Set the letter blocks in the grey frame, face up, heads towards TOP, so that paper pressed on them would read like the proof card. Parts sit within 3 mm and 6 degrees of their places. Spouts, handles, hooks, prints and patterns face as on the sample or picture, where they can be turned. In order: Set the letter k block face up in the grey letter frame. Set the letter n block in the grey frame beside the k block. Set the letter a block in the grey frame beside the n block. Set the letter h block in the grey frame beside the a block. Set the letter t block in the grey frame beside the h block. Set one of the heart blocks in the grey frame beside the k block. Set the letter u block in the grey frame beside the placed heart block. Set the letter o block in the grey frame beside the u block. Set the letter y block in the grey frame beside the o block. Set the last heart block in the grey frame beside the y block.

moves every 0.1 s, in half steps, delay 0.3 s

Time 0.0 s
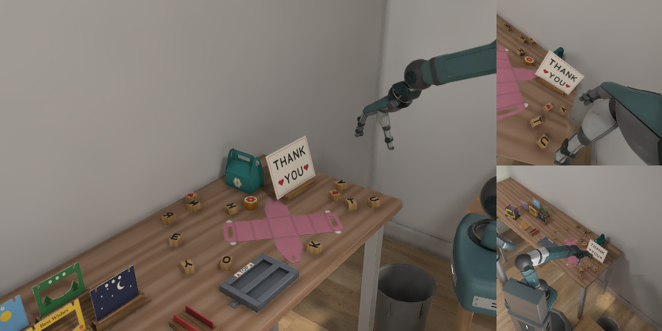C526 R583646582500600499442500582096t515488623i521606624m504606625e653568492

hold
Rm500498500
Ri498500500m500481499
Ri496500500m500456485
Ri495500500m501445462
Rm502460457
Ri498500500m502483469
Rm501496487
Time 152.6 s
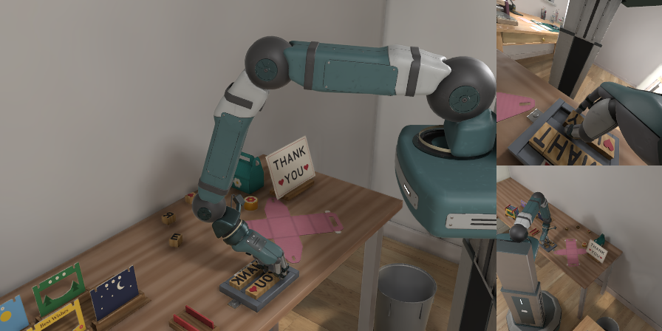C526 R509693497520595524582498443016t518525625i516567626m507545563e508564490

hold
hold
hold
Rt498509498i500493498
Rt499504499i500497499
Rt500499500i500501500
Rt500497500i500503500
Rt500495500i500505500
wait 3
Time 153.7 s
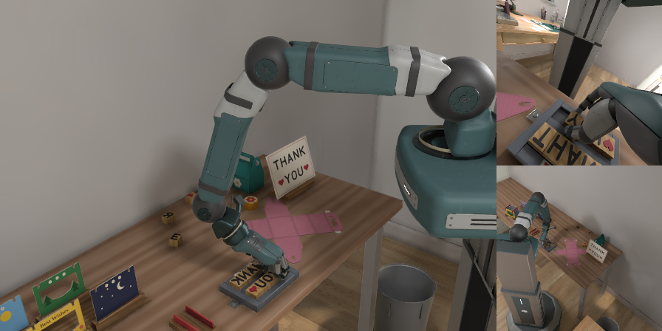C526 R509693497520595524582498443018t518523624i515568626m507545562e508564489

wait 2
R500498500
hold
R502496499t499501500i500501500m500499503
R502486499m500499507
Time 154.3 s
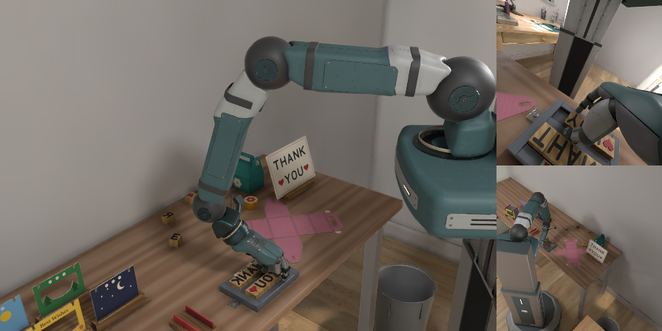C526 R509693497520595524582498443024t518520624i515572626m507545562e508564490

R500474500t498499500i500503500m500498507
R497460508505508503500i500502500m500500506
R492448518514518504500m500500505
R480460535526538509500
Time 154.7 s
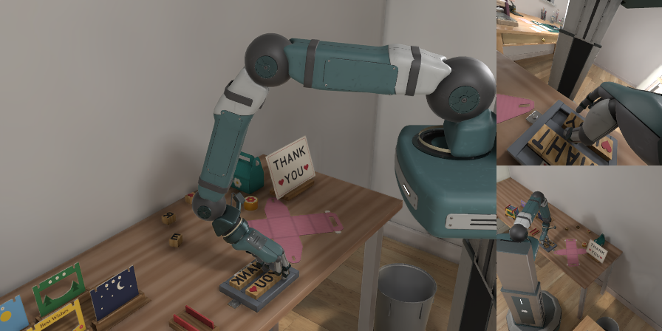C526 R509691497520595524582498443023t517520624i515573626m507543567e508563489

R469482553539556514500
R461498568544570518500m499501501
R456502575547578521500
R454502579547584521500m500500501
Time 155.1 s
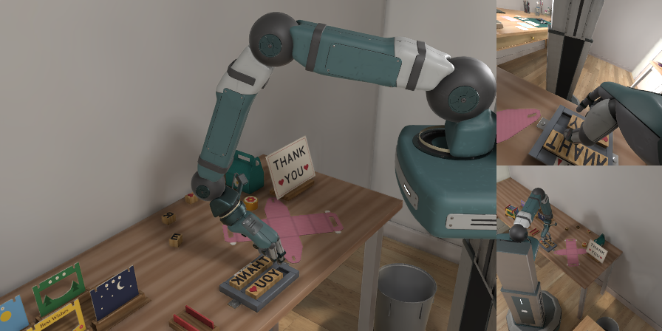C526 R507682501520593531573507432025t516519624i515575626m507543573e511554492

R454502579543586519500
R454502579538588520500
R454502582535590523500
R454500584532590525500
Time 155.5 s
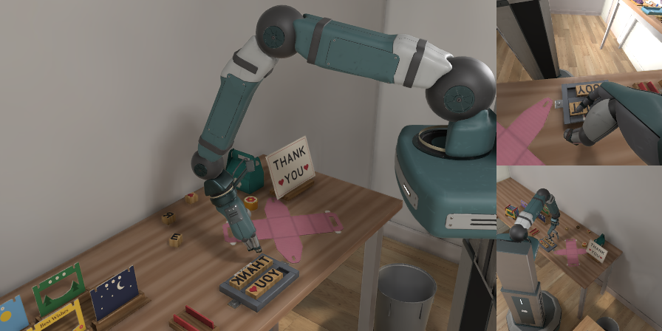C526 R497682519533582548517545412026t516519624i515575626m506543574e514552501

R455500586529590525500
R455498586525592526500
R458498586522592529500
R461498586519590531500
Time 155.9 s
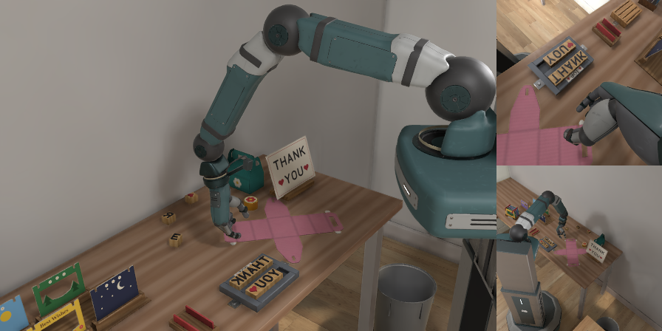C526 R488682536550577540455562435026t516519624i515575626m506543574e518553510

R462498588515590532500
R462498588511588535500
R463498587510586539500
R466498587507584542500
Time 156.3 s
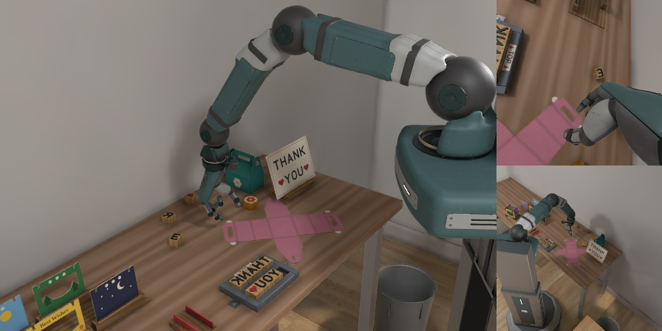C526 R479682554552584515417554489026t516519624i515575626m506543574e522555518

R468498585504584544500
R469498584501580547500
R471500583499578548500
R471502580496574551500
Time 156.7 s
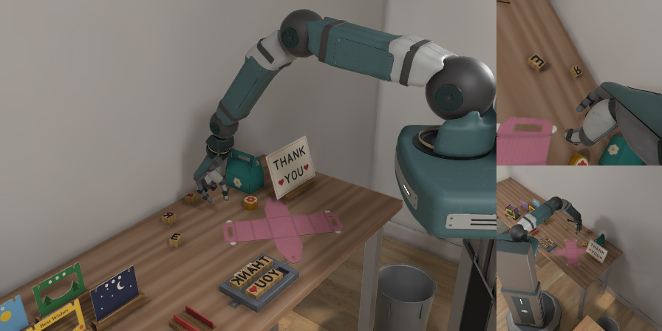C526 R471682571530595493417529547026t516519624i515575626m506543574e526558525

R471502577496570554500
R478508566496558548500
R485516550496542538500
R491522529497524524500
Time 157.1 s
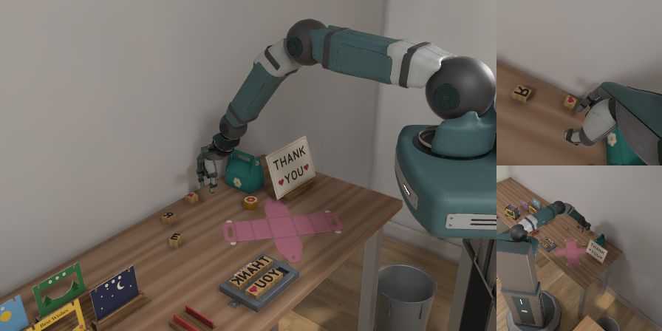C526 R463682586494599485444509582026t516519624i515575626m506543574e530564530

R496526511499512511500
R500520503
hold
hold
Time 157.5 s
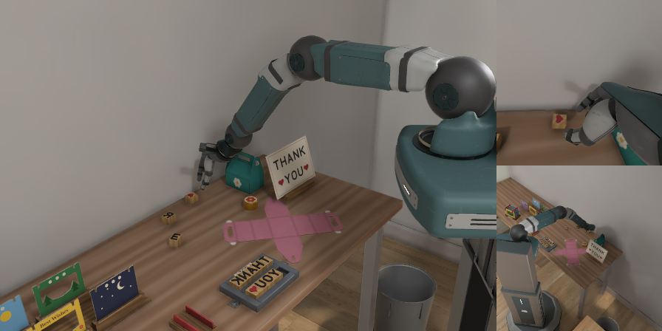C526 R458684598462592489473501596026t516519624i515575626m506543574e532574532

hold
hold
R493504498500502503500t500499500
R485510497500504506500
R473520497498506510500
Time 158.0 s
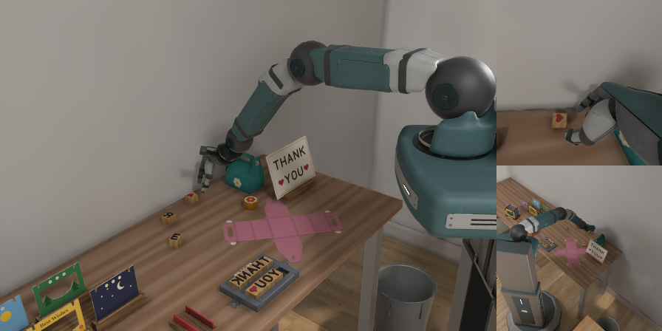C526 R458686598461591489474500597026t516519624i515575626m506543574e532577532

R468526496498508513500t500501500i500499500
R473528497498506513500
R480526498499504508500
R489520499
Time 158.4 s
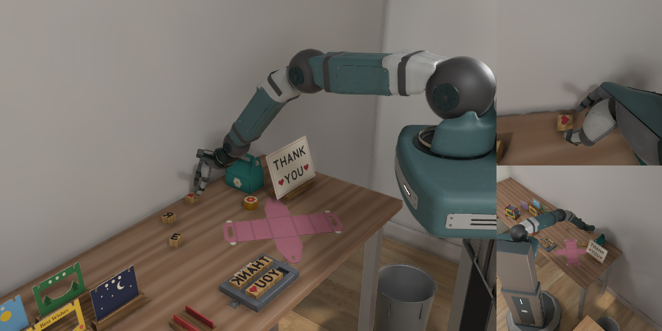C526 R454689597456589489477500597026t515518624i515575626m506543574e531581531

R497514500
R500508500
hold
hold
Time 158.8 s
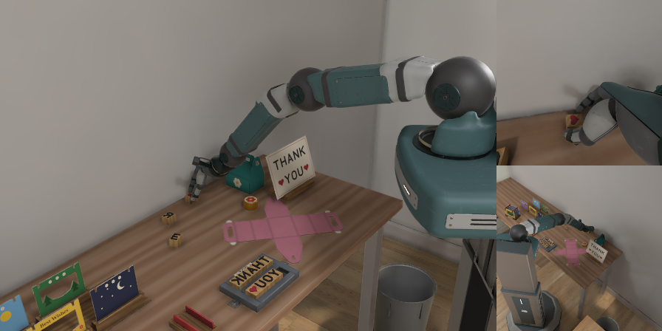C526 R450694597451587490479500598025t516519624i515575626m506543574e531591529

Rt500506500i500493500
Rt500512500i500488500
Rt500508500i500491500
Rt500504499i500495499m500500498
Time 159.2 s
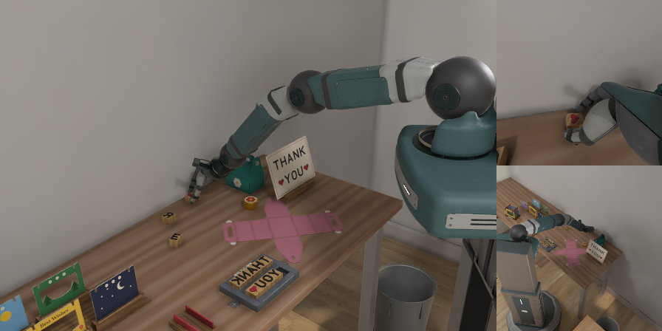C526 R450695597451587490479500598025t516519624i515574626m506543574e532592529

Rm500500497
Rt500506499i501494499m500500497
Rm500500497
Rm500500497
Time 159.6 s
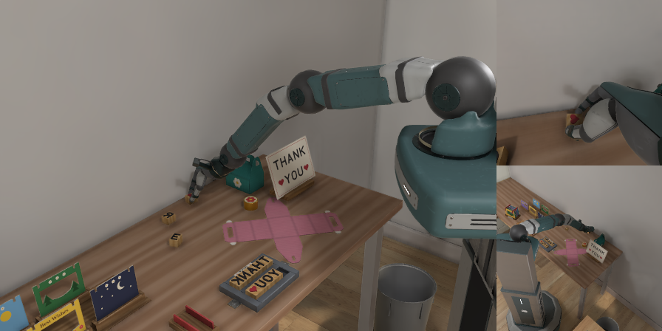C526 R450695597451587490479500598014t516526625i515567626m506543574e532592529

hold
R500496500
R502486499
R503470495
R510448478
R521436453500498500500
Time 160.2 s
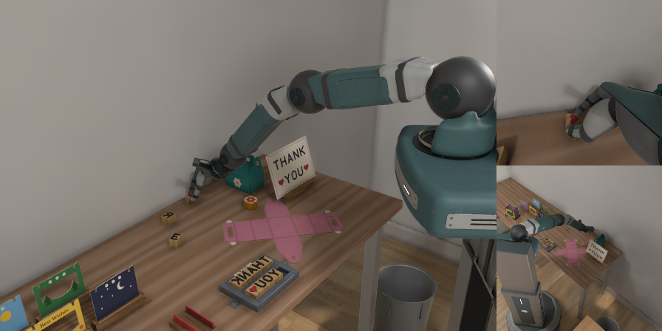C526 R450695597451587490479500598014t516526625i516566626m507543569e531592529

R537448421500496500500
R549472395499494498500
R555490379499492498500
R557496372499490498500
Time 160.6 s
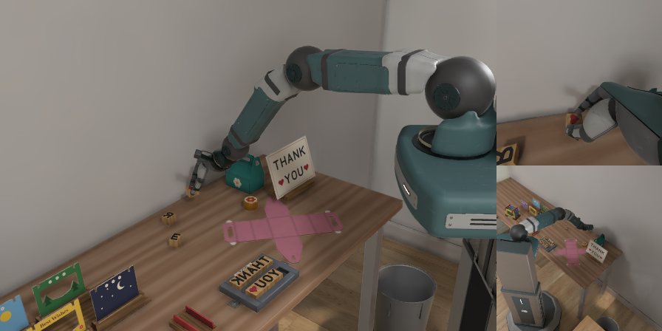C526 R452687594451586490479500598014t516526625i516566626m507543569e530575530

R558500371499490498500
R558502371499488498500
R557502372500488500500
R554504372500486500500
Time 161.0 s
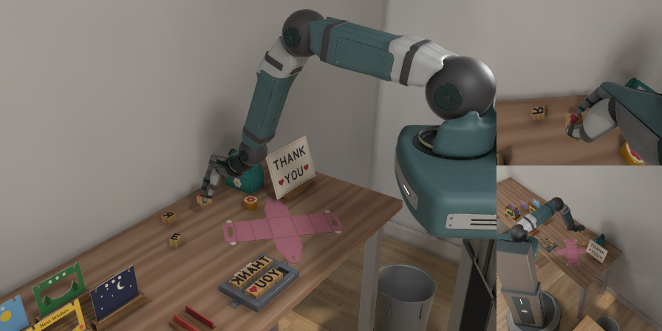C526 R464681569452587487473500596014t516526625i516566626m507543569e528557526

R553514378499486498500
R548528387497486500500
R535546415497490500500
R523560444500492500500
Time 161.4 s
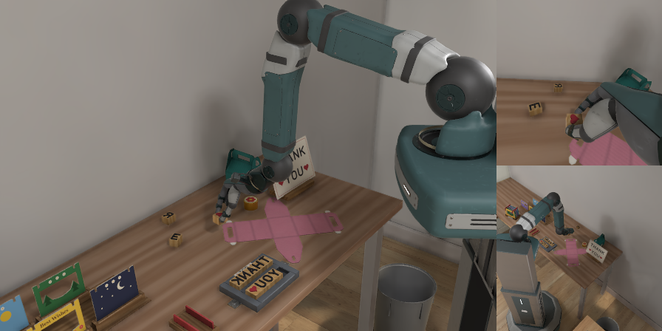C526 R476681547453587484466499594014t516526625i516566626m507543569e525550519

R509552471500496500500
R504536489498500501500
R502518499497506508500
R503508500493512516500
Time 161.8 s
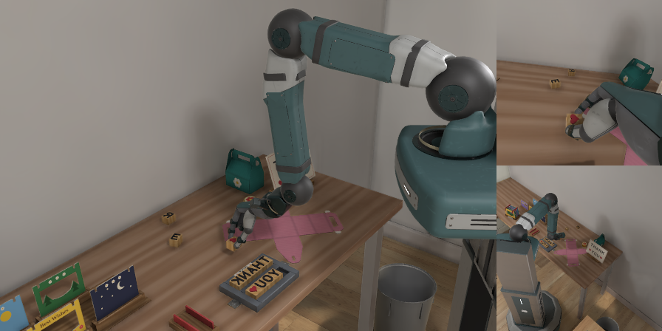C526 R485690525455587479458500591014t516526625i516566626m507543569e519558515

R503504500492516518500
R504504499492514518500t500504499i500496499
R503502500495508512500t500501500i500499500
Rt500499500i500501500
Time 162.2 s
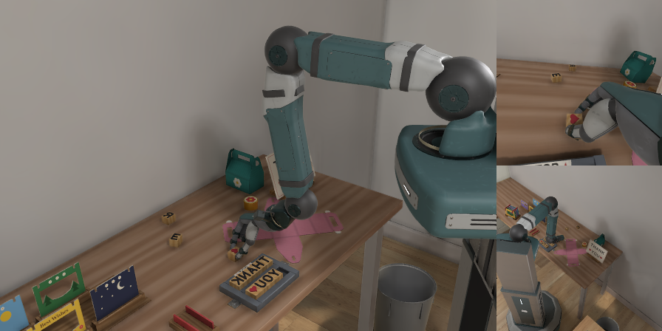C526 R486695524449583479462500592014t516526625i516566626m507543569e518565515

Rt500497500i500503500
Rt500495500i500505500
R498500501503496495500t500489499i500512499m500500502
R497498500505490488500t500493499i500509499
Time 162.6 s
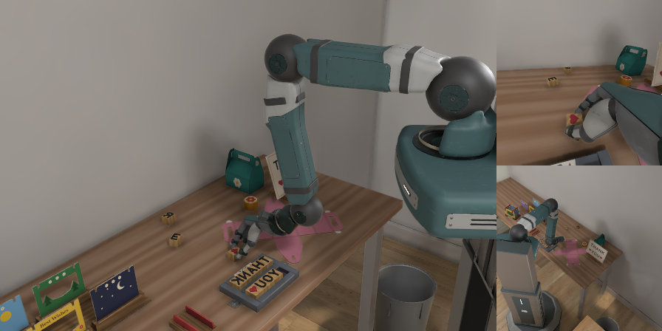C526 R486695524441578480468500595015t516526625i515567626m507543569e518569515

R494496500512476471500i500505500m500500504
R492494499520460456500
R489492499529446451500i500499500m500500503
R489494496535434452500t500500501
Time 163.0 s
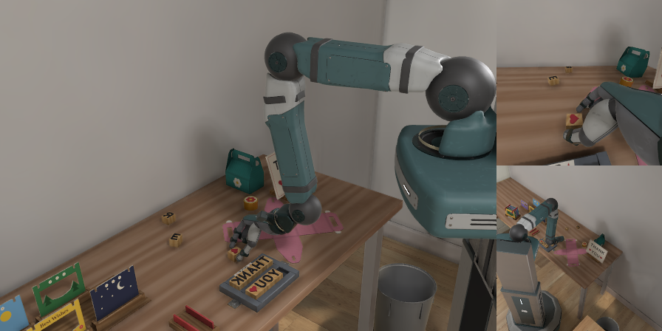C526 R486695524443580480466500594027t516518624i515575626m507543570e518567515

R489496493542424456500
R491498492548418461500
R494498490553414470500
R497500487557416477500
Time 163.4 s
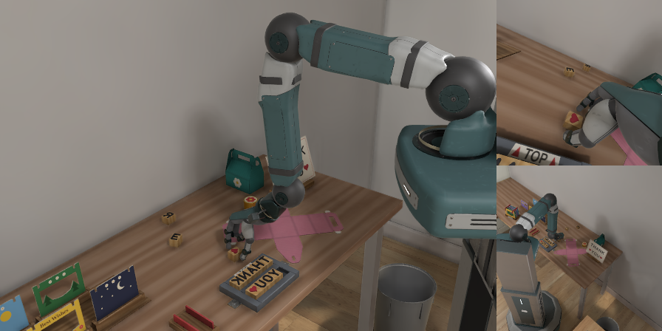C526 R486695524476595482439499579029t516516624i515577626m507543574e518557513

R500502487559422486500
R502504487557432496500t500502500i500499500
R505504490545450501500t500501500
R503502495531470502500t500506500i500494500
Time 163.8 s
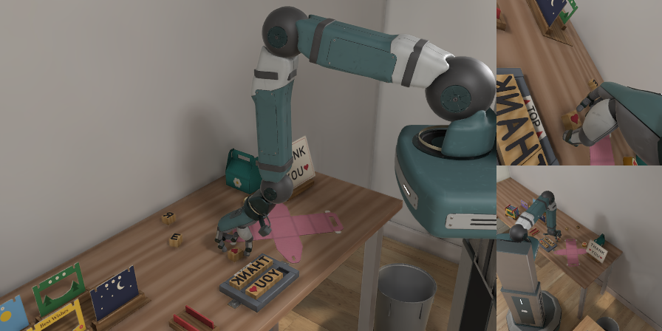C526 R485694524503598519403499522029t516516625i515577626m507543574e517554508

R503502497515486503500t500502500i500498500
Rt500505499i500496499m500500498
R500500500t500505500i500499500m499500500
Rt500501500
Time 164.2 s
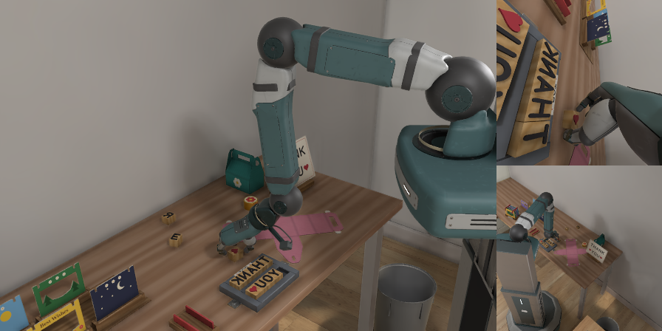C526 R485695523492586550401500484026t516518625i516575626m507543574e514559506

Rt500503499i500496499m500500499
Ri500495499m500500497
Rt499504499i500494499
Ri500496500m500500497
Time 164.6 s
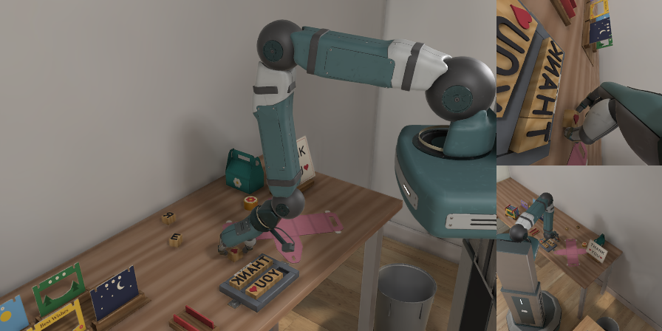C526 R485695523490585552402499483022t516521625i515574626m506543574e514560506

Rt500504500
Rm500501498
R500500500499500498500t501506499i501494499
R498500501493506498500t500508499i501492499m500500497
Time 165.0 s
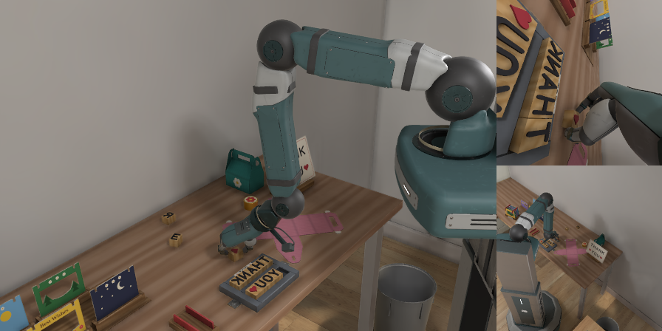C526 R485695523490585552401499483022t515521624i515572625m506543571e514560506

R497500503486514499500m500500497
R498500504473526499500t500508499i501491499m500500497
R498500507462538498500i501491498m500500497
R498500510457548500500m500501497
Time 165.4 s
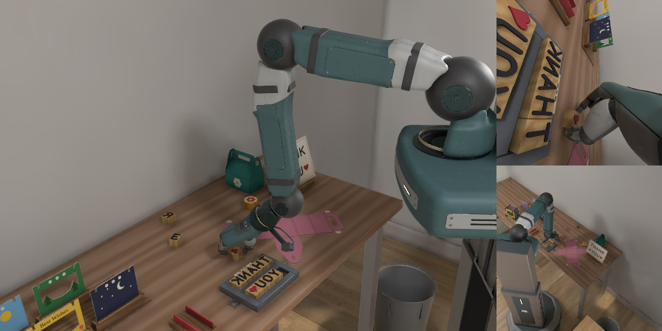C526 R485695523492586550401500484021t516522624i515572625m506544568e514559506

R498500510457554505500
R501500510458558510500
R502502509459560514500
R504502507460562518500
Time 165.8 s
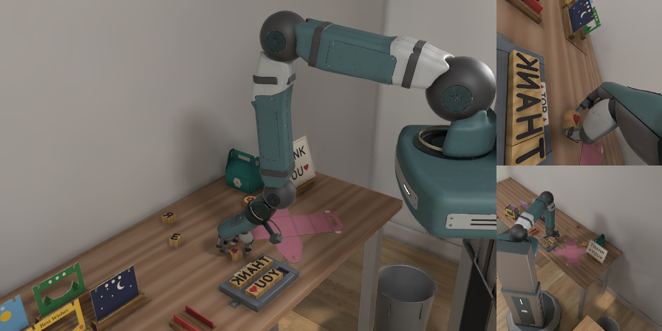C526 R485695523502596528401499510020t515522624i515571625m506544564e516555508

R507504508461562523500
R508504506465560527500
R510506505469554529500
R508504503478542524500
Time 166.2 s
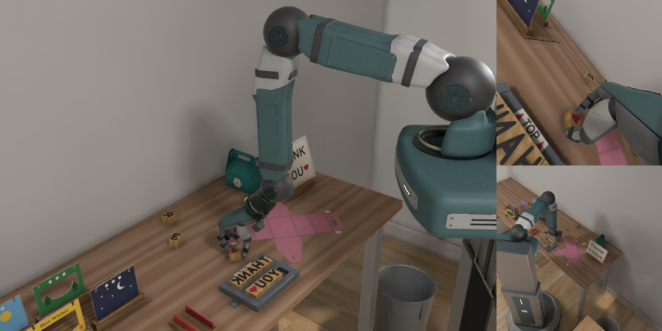C526 R485695524498600498414499551021t515523624i515571625m506545563e518554510

R506504500486526517500t501506499i501495499
R503502500493512511500t500502500i500498500
R502500499500502503500t500499500i500501500
R499500498508488491500t500497500i500503500
